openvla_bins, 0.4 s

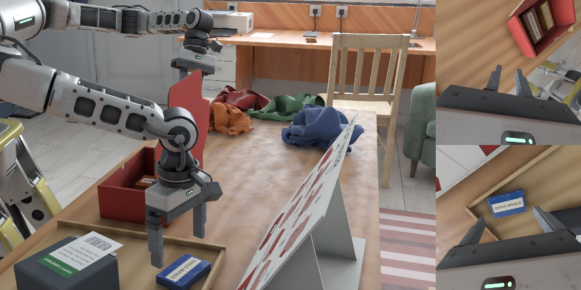R -66 171 860, -1 93 36, -57 29 -77, 103. L -78 -127 1340, -14 99 -6, -86 -15 -48, 30. Base. Camera 534, 1 -93 -35

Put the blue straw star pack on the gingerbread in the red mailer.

128 158 139 128 128 128 238 128 128 128 128 128 128 69 128 128 128
